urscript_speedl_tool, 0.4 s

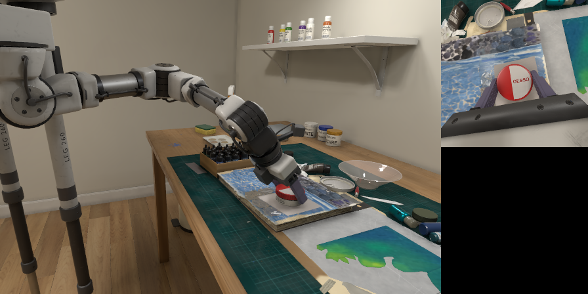R 171 299 618, 52 81 27, 47 -1 -88, 67. Camera 350, 0 29 96, 100 -1 0

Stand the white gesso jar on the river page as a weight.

speedl(in_tool([-0.007, -0.001, 0.009, 0.00, 0.00, 0.00]), a=5)
rq_move(141)
